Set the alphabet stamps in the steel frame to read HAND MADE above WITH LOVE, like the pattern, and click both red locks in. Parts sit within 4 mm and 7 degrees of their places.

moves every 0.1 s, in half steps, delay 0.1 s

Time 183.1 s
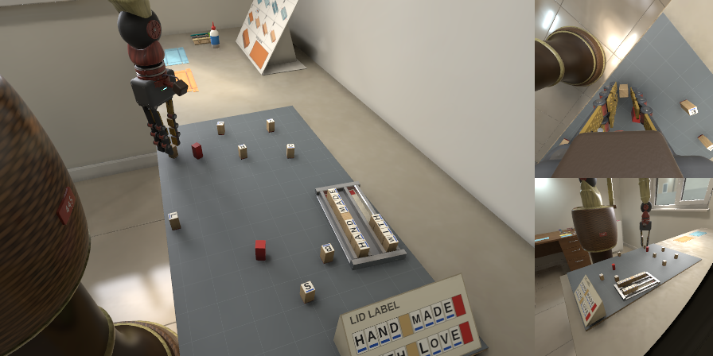C541 R436615422500600500548500588027e422444400

hold
hold
hold
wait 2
R497482499
R499462498
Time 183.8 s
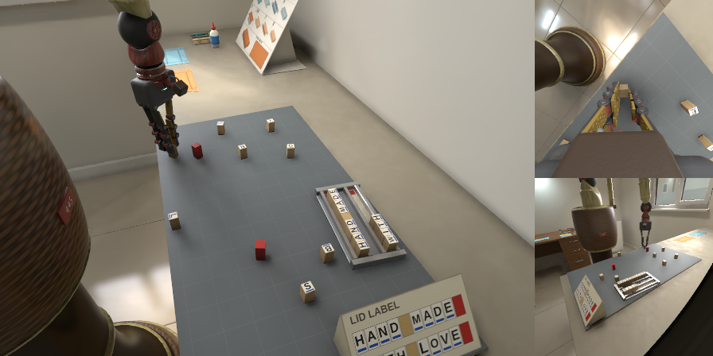C541 R436615422500600500548500588017e423444400

R503432497502502499500
R511414490500506500500
R546418473500510500500
R582438455500516500500
R610464438500520500500
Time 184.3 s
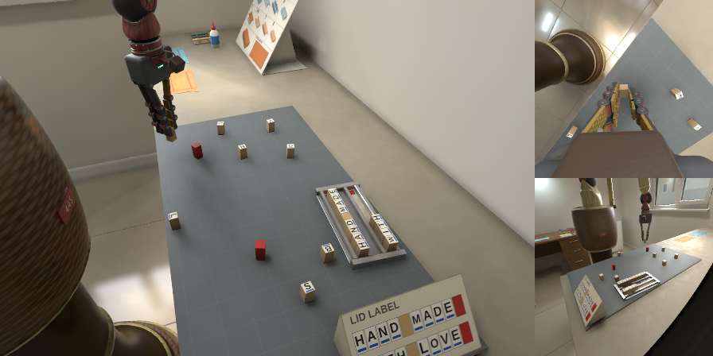C541 R440600421501600501551499586017e421431392

R622480436500524500500
R621492434499526498500
R621496434501526496500
R619498433501526496500
R620498432501528496500
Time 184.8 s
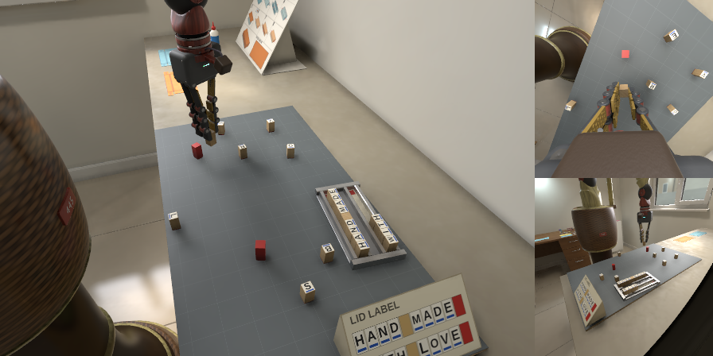C541 R472595404501600502568498573017e440429375

R620498432501530496500
R622498432501530496500
R623498434501528496500
R622498432499528496500
R620498432499528496500
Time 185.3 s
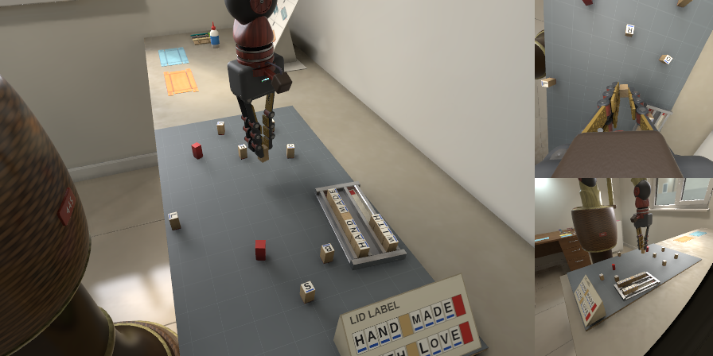C541 R499595389503600503583496556017e452433364

R623498434501528496500
R623500434501526496500
R620502432501526496500
R617506436501524496500
R609514441501522496500
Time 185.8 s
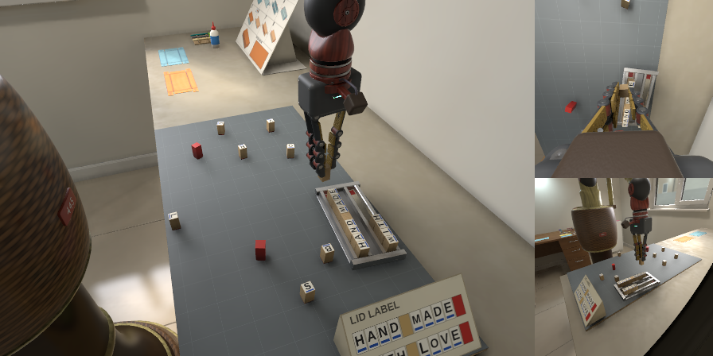C541 R530595373505600503593494536017e465441353

R587526451499516496500
R561534464499512496500
R533532480499508498500
R512522492
R499510498499502498500
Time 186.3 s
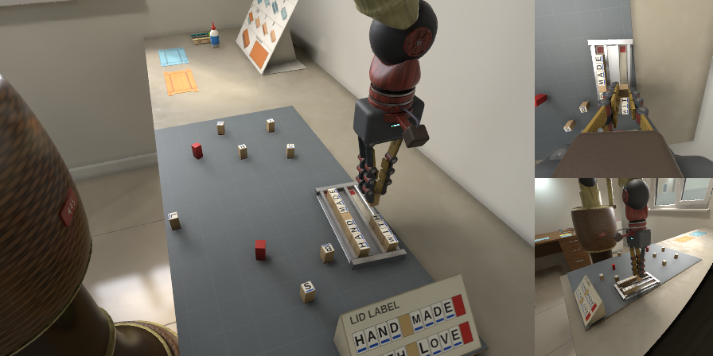C541 R550603362507600502597493523017e475455347

hold
hold
R499498496
hold
hold
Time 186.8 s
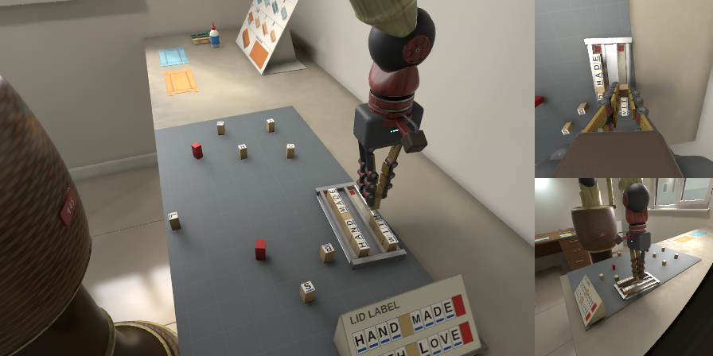C541 R550604362508600501597492522017e476455347

R497508499
R497518499
R499528496
R501526496
R499522496
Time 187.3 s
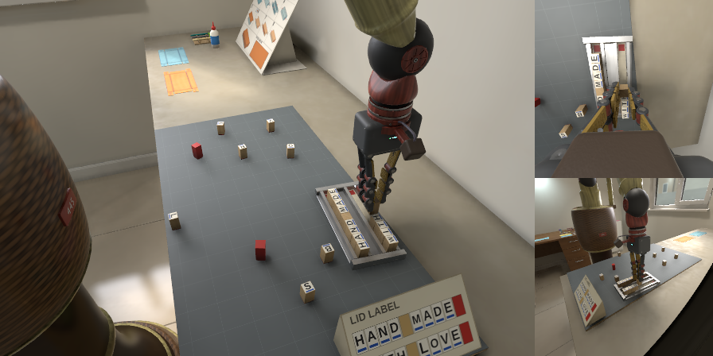C541 R550607362507600501597493522017e477458347

R497516497
R499512496
R499510496
R501508496501500502500
R501504497500502506500
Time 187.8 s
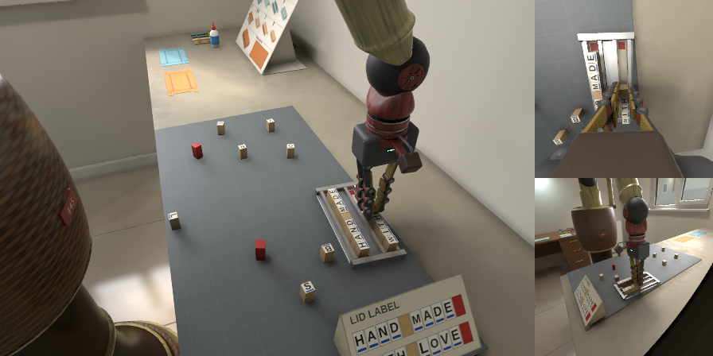C541 R550613361507600501597493522017e478462347

R501502497498502507500
R501500497
hold
hold
R499498496500498500510
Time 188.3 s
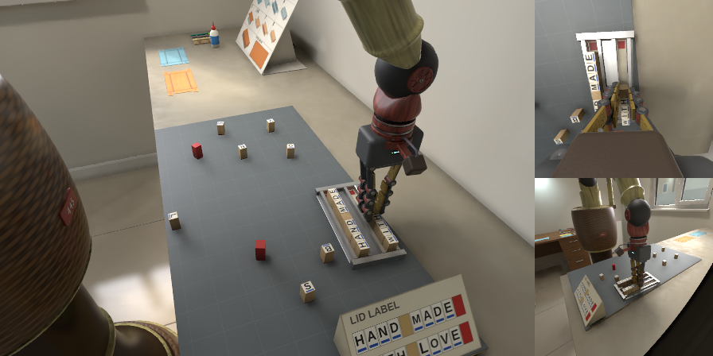C541 R551614361503600501598497521017e479465347

hold
R499498498500500500500
hold
hold
hold
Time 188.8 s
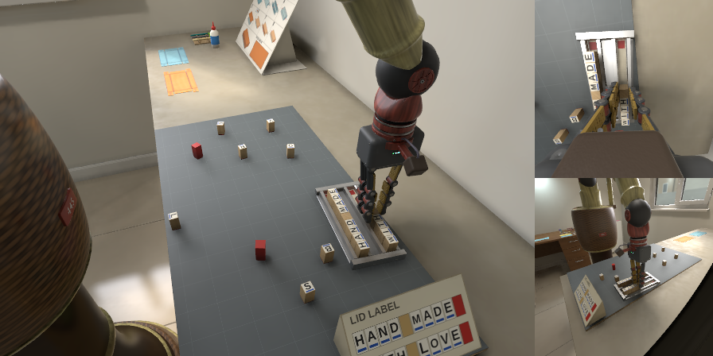C541 R551614361503600501598497522025e479465347

hold
hold
hold
hold
R497480497
R492462496
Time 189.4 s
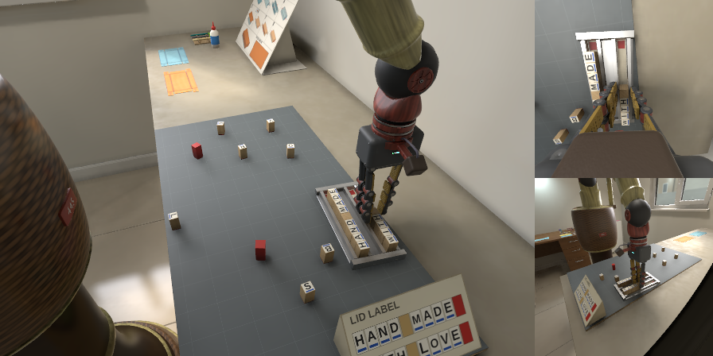C541 R551613361503600500598497522028e479464347

R470440498
R435434497501498502500
R399446497501496502500
R372468498501494502500
R355488498499494503500
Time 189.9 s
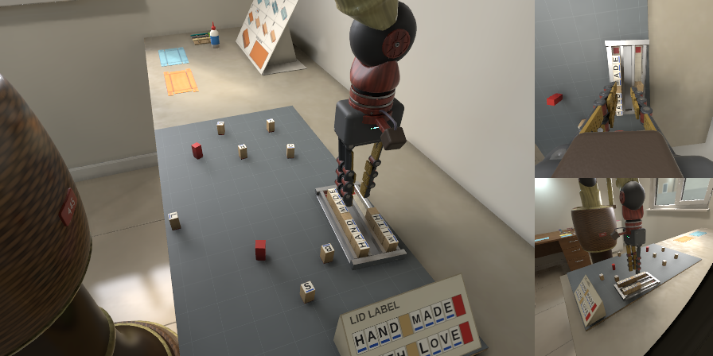C541 R537601361503600501597497524028e472450347

R357494497499494503500
R357498497499494504500
R357500497499494504500
R356498495499494504500
R354498496499494503500
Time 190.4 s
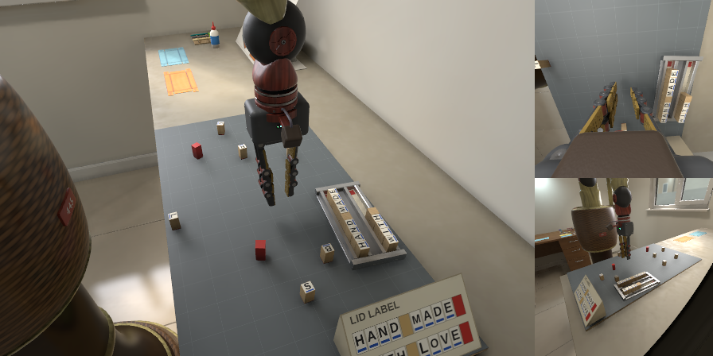C541 R501601361502600500596498529028e459436349

R354498496501494502500
R357498497501494504500
R363502495501494504500
R372510496499494503500
R392520495499496503500
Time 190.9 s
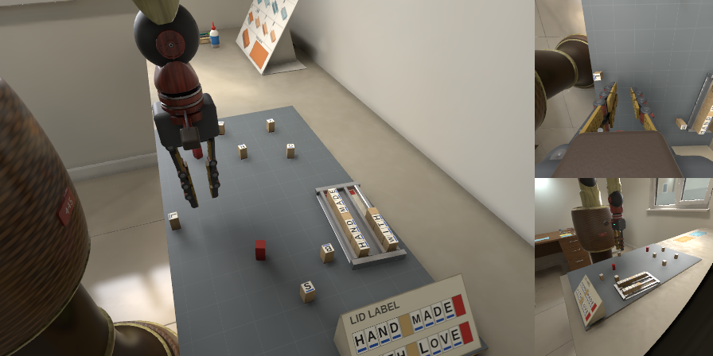C541 R465601361501600501594499534028e447429353

R423528497
R457526498
R480522497
R495510498
hold
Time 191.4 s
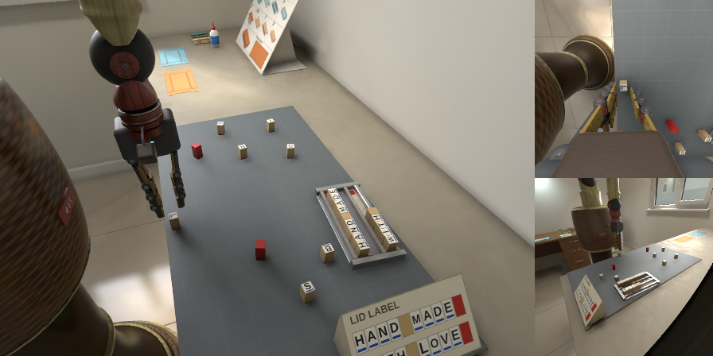C541 R451608361500600500594500535028e446434358

R499496498500498500500
Re462504482
Re462504482
Re462506482
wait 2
R499504498500502500500
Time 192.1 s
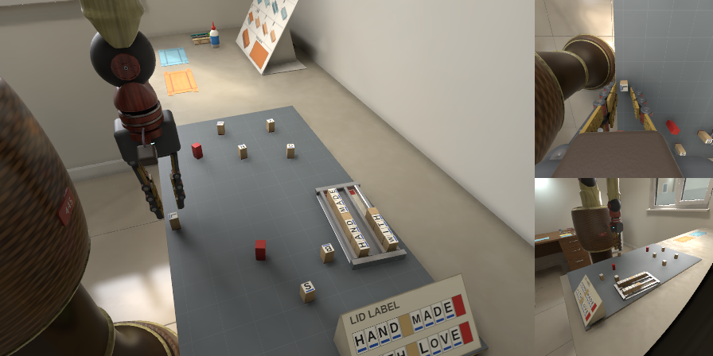C541 R451608361500600500593500536028e446434358

R499512498e515516505
R499520498
R499522498
R497520497
R499516498502500499486
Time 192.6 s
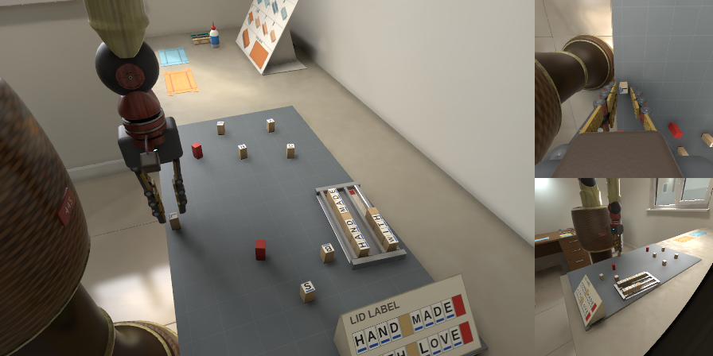C541 R451612361500600499594500535028e449438360

R497510499
R497508497
Re519506512
hold
hold
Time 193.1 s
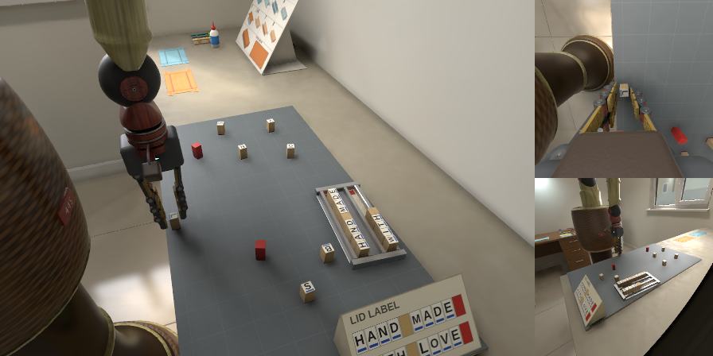C541 R451615361500600500594500535024e450441360

Re509502507
hold
hold
hold
R499482498
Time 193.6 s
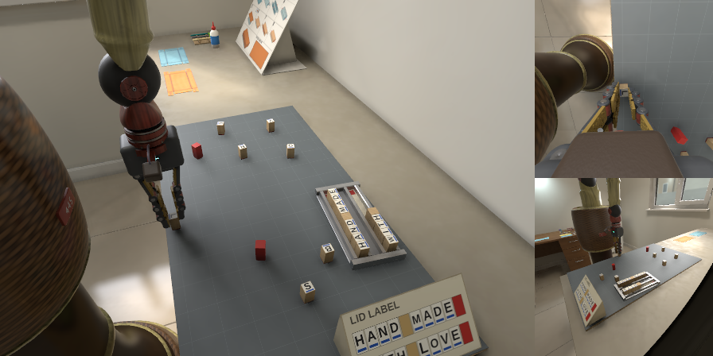C541 R451615361500600500594500535017e452441361

R499464498500502500500
R504434499500510500500
R510416499500518500500
R534422501500536500500
R556446502500552500500
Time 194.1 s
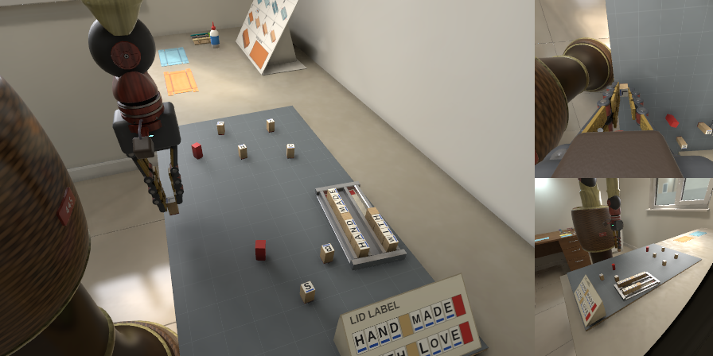C541 R453602361501600500596499526017e446430358

R575468503500562500500
R582480503499566498500
R582486503499568498500
R579490502499574498500
R579492502499576498500
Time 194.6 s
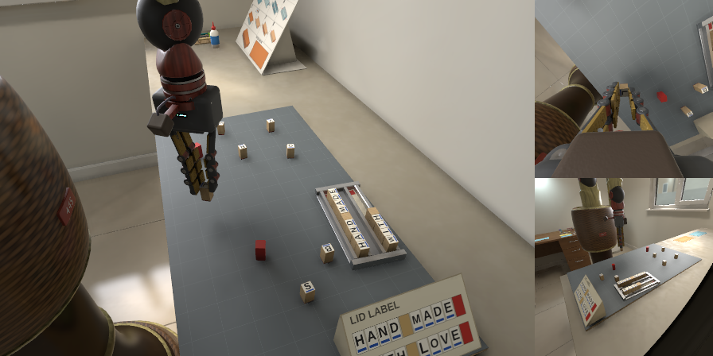C541 R472596362501600500596499471017e447424354

R579494502499578496500
R579496502499578496500
R577496503499578496500
R575498503499578498500
R575496503499578498500
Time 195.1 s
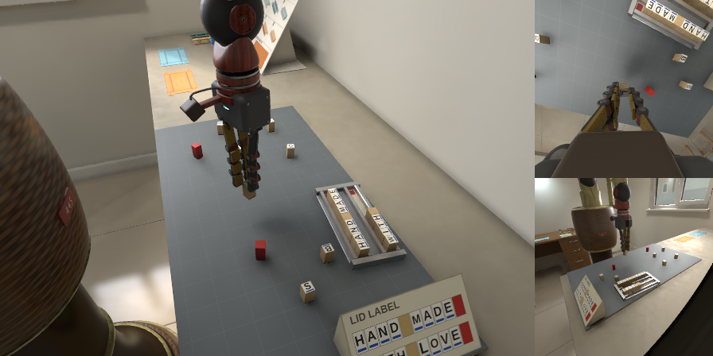C541 R492595363502600497556497417017e452428352

R575496503497578499500
R575496501497578499500
R577496503497578499500
R575498503499578498500
R577496503499578498500
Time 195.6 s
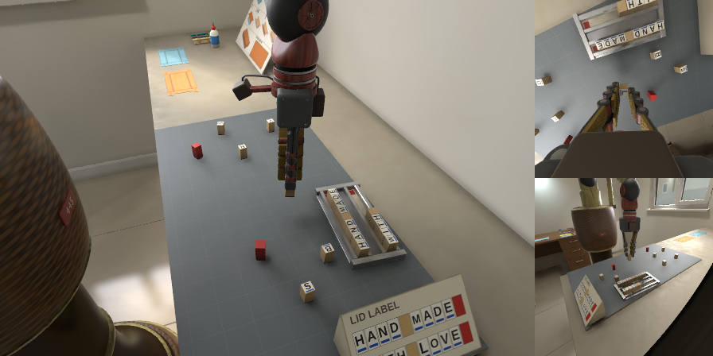C541 R512595364499600495491495401017e460435352

R577496503499578498500
R582496503497578499500
R584500503497578499500
R586504504499578498500
R586508504500576500500
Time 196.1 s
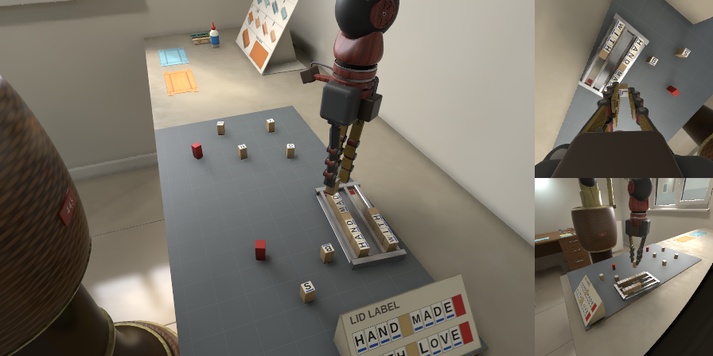C541 R533596365495600495430493429017e469444352

R582514503500570500500
R568524502500558500500
R549530502499546498500
R525526500501530497500
R508516499501518497500
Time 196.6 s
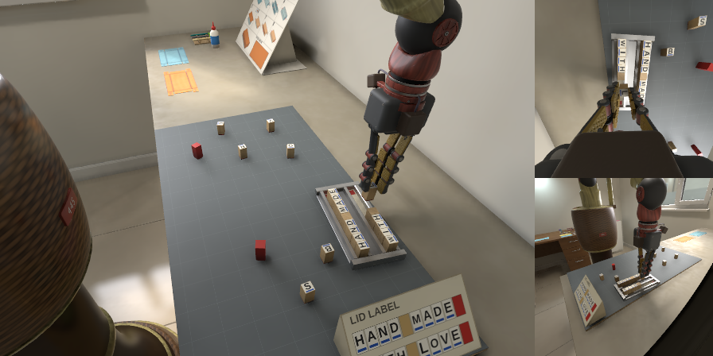C541 R550602366492600497404491473017e478460351

R499506498
R497500499
hold
hold
R497508499
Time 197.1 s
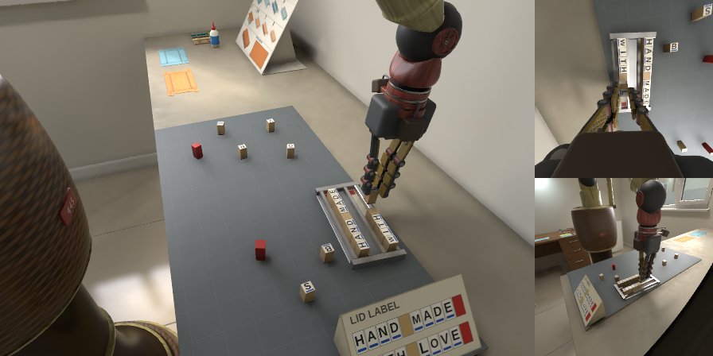C541 R551604367492600498403492478017e479463350

R497518497
R497528497
R501526496
R499522496
R497516497
